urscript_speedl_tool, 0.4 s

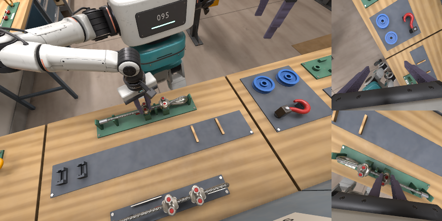R -117 555 319, 0 100 0, -84 -1 -55, 28. L 345 347 551, 0 100 0, -6 0 -100, 128. Base. Camera 646, -4 87 48, 100 5 0

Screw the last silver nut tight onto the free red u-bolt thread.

speedl(in_tool([0.000, 0.000, 0.000, 0.02, 0.00, -0.47]), a=5) # right
rq_move(230) # right
speedl(in_tool([0.000, 0.000, 0.000, 0.00, 0.00, 0.00]), a=5) # left
rq_move(0) # left
set_base([0.000, 0.000, 0.000])
